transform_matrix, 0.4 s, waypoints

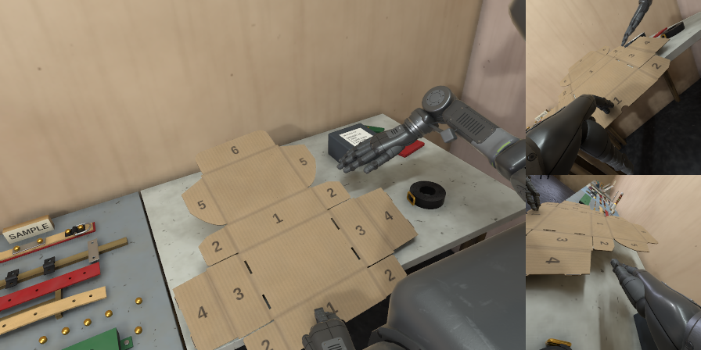R 592 -285 62, 6 16 -99, 36 92 17, 28, tips 60 102 75, 27 140 101, 4 149 106, -17 141 102, -39 119 90. L 283 40 -18, 36 -14 -92, -91 15 -38, 96, tips 15 12 123, 24 -106 124, 7 -100 126, -10 -40 67, -21 -39 59. Base. Camera -41 252 658, 77 -27 -58, -40 -91 -10
right matrix: -0.930 0.363 0.060 0.592 0.368 0.916 0.160 -0.285 0.003 0.171 -0.985 0.062; gripper: 0.028; thumb: 0.060 0.102 0.075; index: 0.027 0.140 0.101; middle: 0.004 0.149 0.106; ring: -0.017 0.141 0.102; little: -0.039 0.119 0.090
left matrix: -0.197 -0.912 0.359 0.283 -0.977 0.154 -0.144 0.040 0.076 -0.380 -0.922 -0.018; gripper: 0.096; thumb: 0.015 0.012 0.123; index: 0.024 -0.106 0.124; middle: 0.007 -0.100 0.126; ring: -0.010 -0.040 0.067; little: -0.021 -0.039 0.059
base: 0.000 0.000 0.000

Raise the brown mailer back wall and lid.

right matrix: -0.933 0.350 0.087 0.599 0.360 0.918 0.165 -0.271 -0.022 0.185 -0.983 0.027; thumb: 0.055 0.104 0.075; index: 0.027 0.143 0.097; middle: 0.004 0.156 0.100; ring: -0.017 0.145 0.097; little: -0.040 0.124 0.084
left matrix: -0.194 -0.916 0.352 0.284 -0.978 0.153 -0.141 0.041 0.075 -0.371 -0.925 -0.020; middle: 0.005 -0.109 0.125
